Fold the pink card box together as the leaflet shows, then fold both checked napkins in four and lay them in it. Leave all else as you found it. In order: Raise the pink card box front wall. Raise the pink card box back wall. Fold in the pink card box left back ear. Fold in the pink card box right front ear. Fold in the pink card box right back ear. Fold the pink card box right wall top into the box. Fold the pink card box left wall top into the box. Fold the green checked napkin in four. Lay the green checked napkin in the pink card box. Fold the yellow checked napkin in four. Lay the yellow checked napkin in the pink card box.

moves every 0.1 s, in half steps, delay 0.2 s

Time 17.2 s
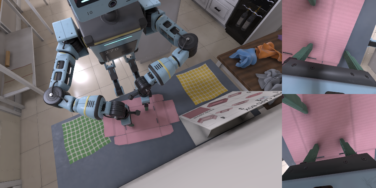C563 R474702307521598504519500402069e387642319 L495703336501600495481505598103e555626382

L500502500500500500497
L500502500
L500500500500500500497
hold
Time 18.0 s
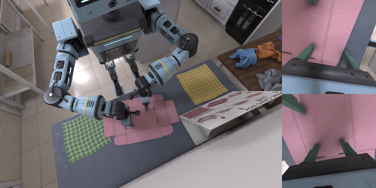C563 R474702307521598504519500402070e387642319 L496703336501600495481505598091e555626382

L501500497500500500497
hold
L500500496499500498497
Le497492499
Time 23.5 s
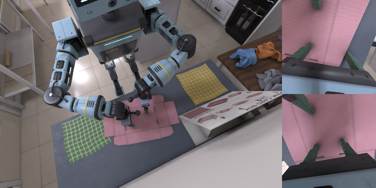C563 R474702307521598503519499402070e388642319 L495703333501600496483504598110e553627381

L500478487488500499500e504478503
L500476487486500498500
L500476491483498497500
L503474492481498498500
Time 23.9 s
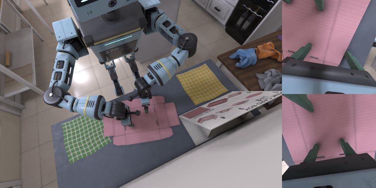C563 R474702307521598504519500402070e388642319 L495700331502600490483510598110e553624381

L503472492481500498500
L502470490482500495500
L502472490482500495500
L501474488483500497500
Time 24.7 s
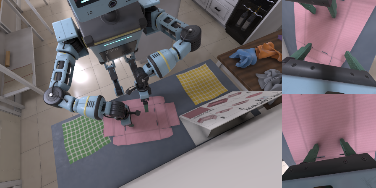C563 R474702307521598504519500402070e388642319 L496689327507593465483536592110e556616384

hold
hold
L500502500500500500500
hold
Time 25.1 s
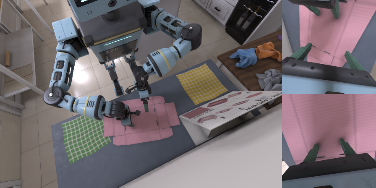C563 R474702307521598504519500402070e388642319 L496687326507592462483539591110e556614384

R500506504 L499506507504502500500
R500496504 L495516521514502502500
R502492504501500497510 L492522529522502505500
R506492499501502493500 L493524526522502505500
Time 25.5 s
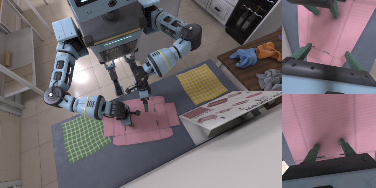C563 R474702307520598504519500402070e388642319 L496688327506593464484536592110e556615384

R511496499503504492514 L495528521522502505500
R511500499503506492500 L495532516524502504500
R511500499500506491510 L497534508524502504500
R511498499500504491500 L499536503524502504500
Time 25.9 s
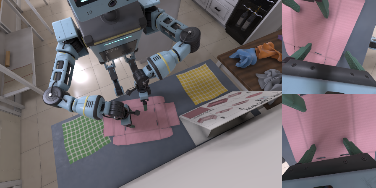C563 R476701307525597505517500401089e387642319 L494694333503598481485519597110e556618383

R509502500501502493500 L499530498517502503500
R504508500 L499522498507500501500
R500514500 L501516497e493506495
R500514500 L501516497e496502497
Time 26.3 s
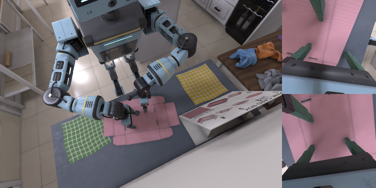C563 R478701307530595504514500401099e386643320 L494700333500600496486505599110e553624381

R500514500 L500512496
R500516500 L501506493
L503502492
L502502490
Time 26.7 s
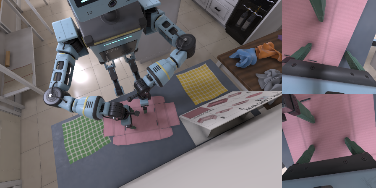C563 R478702307531595504514500401099e386644320 L494703333501600496485504599110e552625380

L502500490
hold
hold
L501492493484500499500
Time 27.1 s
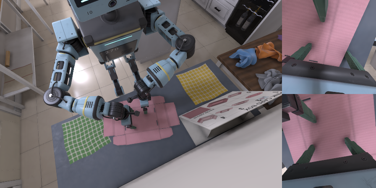C563 R478702307531595504514500401099e386644320 L494703332501600496486504599110e551626380

L503484492469500495500
L503480492463500494500
L503478492462500495500
L503478492462500496500e512474512
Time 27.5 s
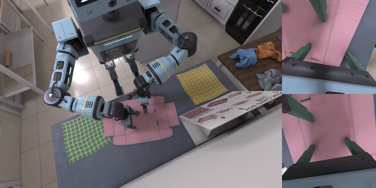C563 R478702307531595504514500401099e386644320 L494701332503598482486518597110e553624381

L501478493462498496500e509478509
L499476494464500495500e508490507
L499478498469500495500e507500505
L501478497476500496500e504496504
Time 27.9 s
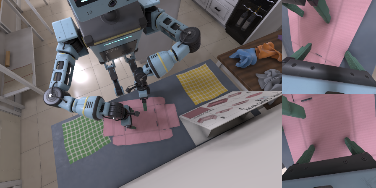C563 R478702306531595504514500401099e386644320 L494696331506590456487544589110e556619384

L502482495486500498500e501494502
L502484490
L503486487
L503482483
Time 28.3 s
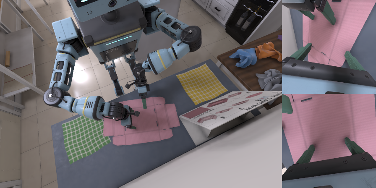C563 R478702306531595504514500401099e386644320 L494692330508582443488557581110e557618384

L503486483
L501492488
L500498496
hold
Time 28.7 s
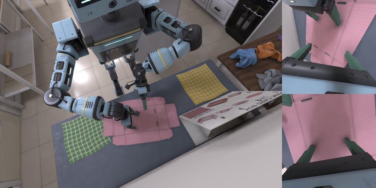C563 R478702306531595504514500401099e386645320 L495688327508582443488557581110e557616385

hold
R495514512e496498502 L498500519502496499500
R492514520 L496498538505494497500
R488514526501498502500 L496496547508492498500
R487514527 L496496547508492498500
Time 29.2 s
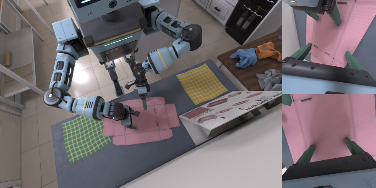C563 R478702307531595504514500401099e385644320 L495688329509582444487557581110e557615385

R488512526501496502500 L495494545508492498500
R488512526 L495496545508492498500
R488512526 L495496545508492498500
R487512527501498502500 L495496545508492498500e491488496
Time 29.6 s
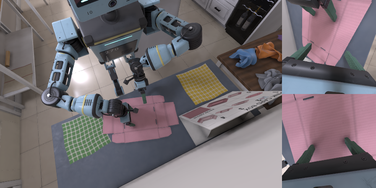C563 R476702311531595505515500401099e383644320 L494687339513585449483552584110e557614385

R488510526e494502501 L495494545505492497500e489486496
R489510523501498502500 L496496542505494497500
R492510515 L497500526506496499500
R496510509 L499498507
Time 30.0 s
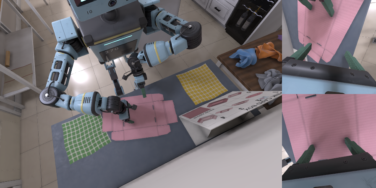C563 R474702316531595505517500401099e380644321 L493686349517587454479549585110e555612384

hold
hold
R496510515501498502497 L501504506500502500500
R495510525500496504493 L500508513501504502500
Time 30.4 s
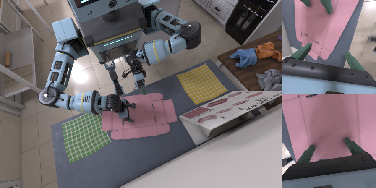C563 R473702317531595505517500401099e379644321 L493686352519588457478546586110e555611384

R495510530 L499508516504504503500
R497510530500498504497 L499508516504504503500
R495510531500498504500 L499508516502502504500
R495510531500496504496 L502508517502502504500
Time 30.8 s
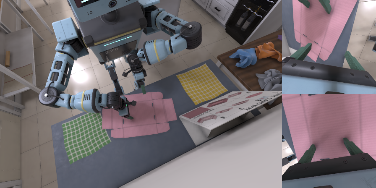C563 R473702322529596505518500402089e379644321 L492687355516589458479545587110e556612384

R497510530 L502508517504504503500
R497510530499496503497 L499508516
R495510531500498504500 L499508516503504501500
R495510531500498504496 L499508516504504503500
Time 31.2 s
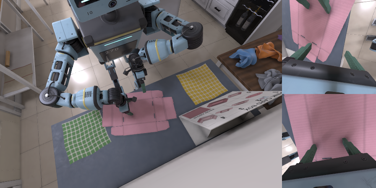C563 R472702327527596505520499402081e380644320 L493689359514590459480543588110e558614385

R497510530500498504500 L499508516502504504500
R497510530500496504497 L499508516502504504500
R495510531e506498499 L499508516504502503500
R495510530502498504497 L501508515504502503500
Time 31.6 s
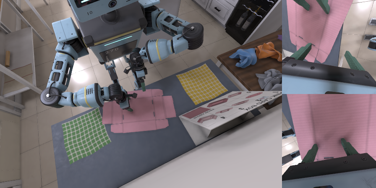C563 R471702333524597505522499402074e381644320 L492691362511591460482541589110e559615386

R495508531500498504500 L499508516502504504500
R495508531500496504495 L499508516501504502500
R495508531 L500506518503504501500
R495508527501498502500 L501506515504504503500
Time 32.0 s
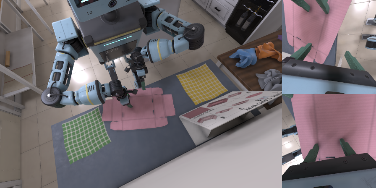C563 R471702339522598505524499403065e383643320 L492692366508592462483539591110e561617387

R498508519 L500506509
hold
L500500500
hold
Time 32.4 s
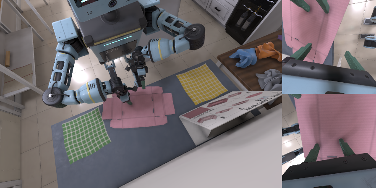C563 R470702343521598505525499403065e384644320 L492694368506593463485537591110e562618388

R499506503 L503498496500500500497
R499496503 L507496479504502504500
R500486504501500502508 L512492461511504508497e521486523
R501478511493504504500 L514492453512504510500e521482523
R500476518485508505511 L514494453512504510497e519492520
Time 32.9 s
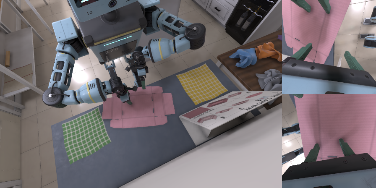C563 R470702343520598505525500403065e384644320 L493693367505593464485536592107e563617389

R497480521483510506500 L512498456512506510500e513504513
R500480522483510506507 L509496455510506511497
R498488523481510507500 L507502456510504511500
R499488521481510507508 L507504456512504510497
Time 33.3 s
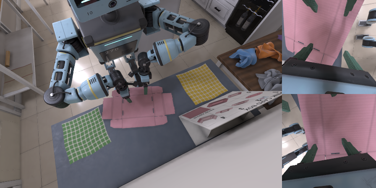C563 R470697347517598495520492402081e389641319 L496692356497596473486526595101e567615394

R498490519483510506500e546480502 L505508457512504510500
R498494519483510506507e549484505 L502508459512506510497
R497496517481510507500 L501512462511506508500
R497498517481510507507 L499516462512504510497
